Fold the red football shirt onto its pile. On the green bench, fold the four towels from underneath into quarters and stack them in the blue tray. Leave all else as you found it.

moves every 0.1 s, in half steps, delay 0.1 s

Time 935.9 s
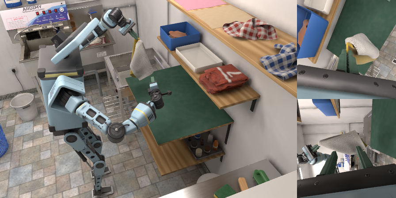C539 R494734581490503599520598499049e443742476 L471687646559580500429552452003e396686694

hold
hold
L500500500496494499500
L500500500492488500500
L500500500488482501500
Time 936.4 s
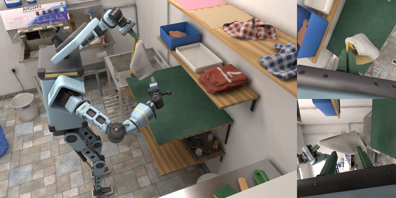C539 R494734581490503599520598499049e443742476 L471687646560580500430551450003e396687694

L500498500486478501500
L500498500484476500500
L500500500482474500500e500496500
L500500500482474502500
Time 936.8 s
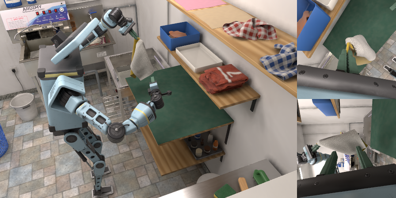C539 R495734581490503599520598499049e443742476 L471687646559581500439545435003e397687693

L500500500482474502500
L500498498482474500500
L500500500482474500500
L500500500484474500500
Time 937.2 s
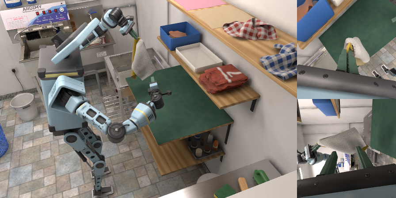C539 R494734581490503599520598499049e443742476 L471687646558581501453535419003e397686693

L500500500484474502500
L500500500482474502500
L500498500482474500500
L500500500482474500500
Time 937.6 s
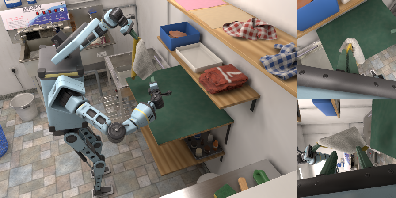C539 R495734581490503599520598499049e443742476 L471687646557582502470523408003e398687692

R498500500 L500500500482474500500
L500500500482474500500
L500498500484474502500e500494498
L500500500484474502500e494486499
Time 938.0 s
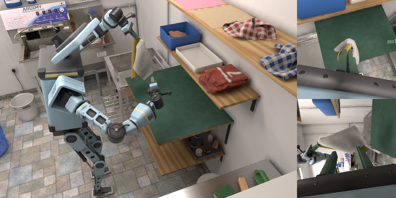C539 R494734581490503599520598499049e443742476 L471687646557582502489510401003e399687692

L500500500484474500500e488482503
L500498500483472498500
L500500500484472500500
L500500500484474500500
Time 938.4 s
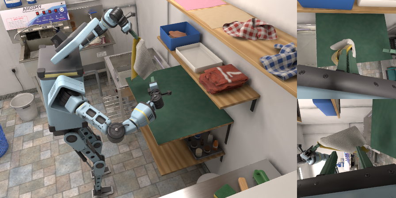C539 R494734581490503599520598499049e442742476 L471687646556583503509498400003e397684692

L500500500484474500500
L500500500485472499500
L500500500485472499500
L500500500484474500500
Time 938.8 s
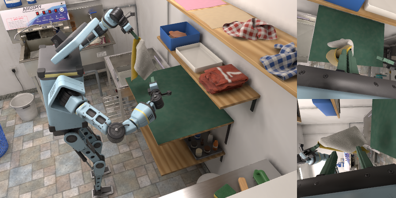C539 R494734581490503599520598499049e442742476 L471687646555583505528486405003e398685691

L500500500484474500500e500494500
L500500500484472500500e494484501
R500500500 L500498500484472500500e490480502
L498496498484474500500
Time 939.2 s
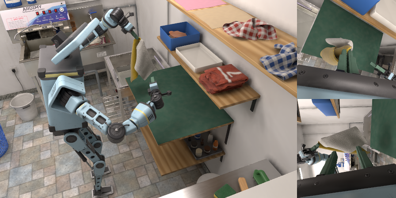C539 R494734581490503599519598499049e443742476 L471688646554584506547476415003e398684691

L498500500484474500500
L500502500485472499500
L502498500487472497500
L500498500487472497500
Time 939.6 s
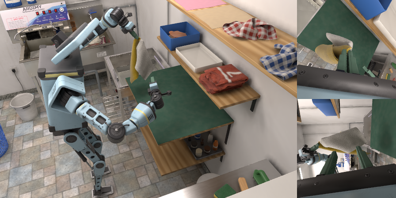C539 R494734581490503599520598499049e443742476 L471687646553584507562466430003e398682690

L500500500485472497500
L500500500485472497500e499494496
L500500500487472497500e493484497
L500498500487472497500e489478498
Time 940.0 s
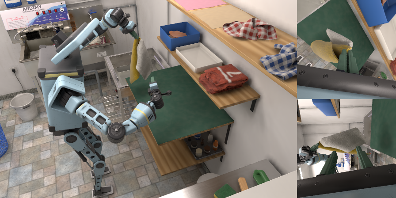C539 R494734581490503599520598499049e443742476 L471687646553584510575459448003e398682690

L500502500485472499500
L500498500487472497500
L500500500487472497500
L500500500487472497500
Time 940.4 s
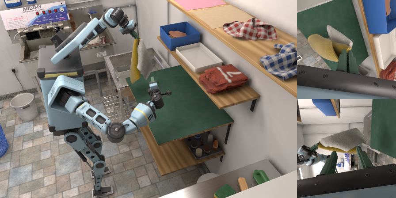C539 R494734581490503599520598499049e442742476 L471687646553584513583453469003e397679689

L500500500487474497500
L500500500489478498500e498490498
L498500500492484500500
L498498500496490499500
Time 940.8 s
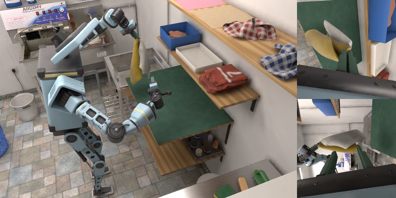C539 R494734581490503599520598499049e443742476 L471687646552584515586450489003e398678688

hold
hold
hold
hold
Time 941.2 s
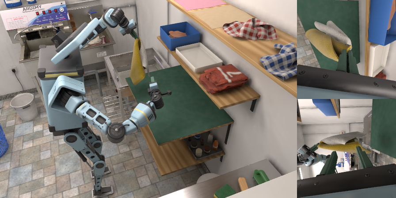C539 R494734581490503599520598499049e443742476 L471687646551584516586449494003e398677688

hold
hold
hold
hold
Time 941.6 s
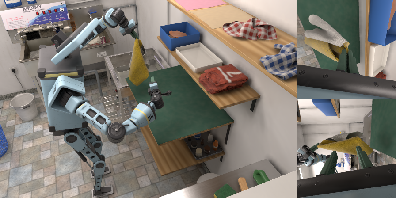C539 R494734581490503599520598499049e443742476 L471687646551584516586449494003e398677688

hold
hold
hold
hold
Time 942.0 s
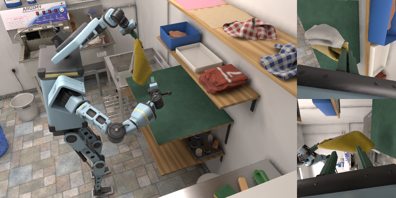C539 R494734581490503599520598499049e443742476 L471687646551584516586449494003e398677688

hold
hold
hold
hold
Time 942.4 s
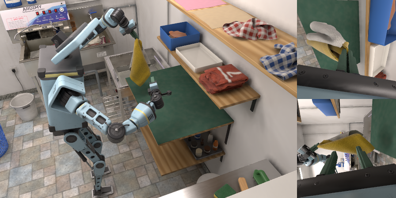C539 R494734581490503599520598499049e443742476 L471687646551584516586449494003e398677688

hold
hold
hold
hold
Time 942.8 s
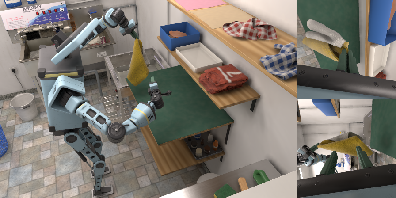C539 R494734581490503599520598499049e443742476 L471687646551584516586449494003e398677688

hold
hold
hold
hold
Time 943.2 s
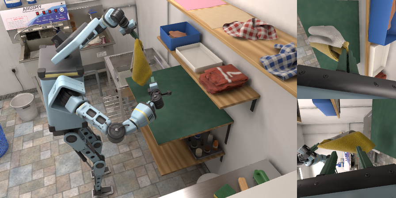C539 R494734581490503599520598499049e443742476 L471687646551584516586449494003e398677688

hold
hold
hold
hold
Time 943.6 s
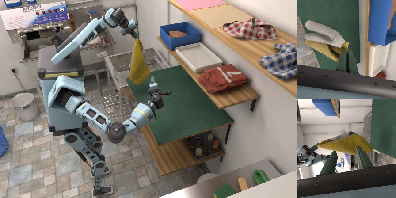C539 R494734581490503599520598499049e443742476 L471687646551584516586449494003e398677688

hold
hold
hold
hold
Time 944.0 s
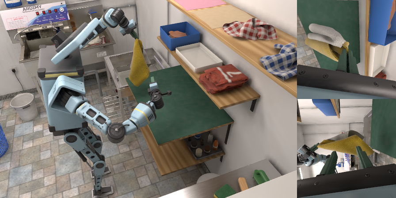C539 R494734581490503599520598499049e443742476 L471687646551584516586449494003e398677688

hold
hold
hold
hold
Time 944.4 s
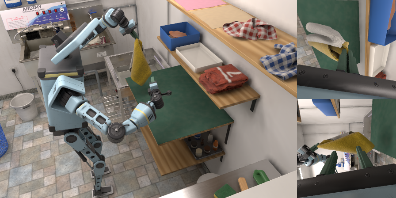C539 R494734581490503599520598499049e443742476 L471687646551584516586449494003e398677688

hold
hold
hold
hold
